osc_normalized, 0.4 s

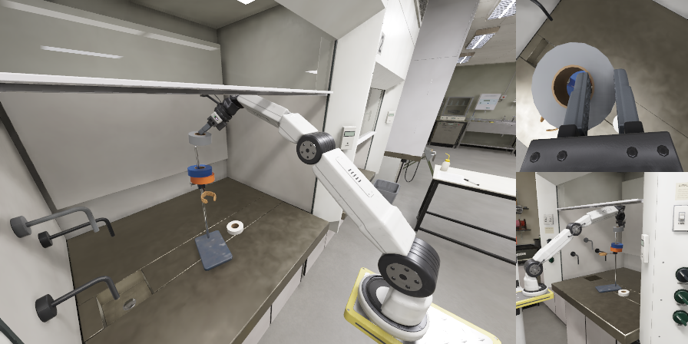R 790 26 1363, 60 50 -62, 64 -77 0, 21. Camera 171 410 1483, 61 -69 -39, -75 -66 0

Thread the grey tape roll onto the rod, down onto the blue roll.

[-0.002, 0.121, -0.061, -0.023, 0.018, 0.043, 1.00]
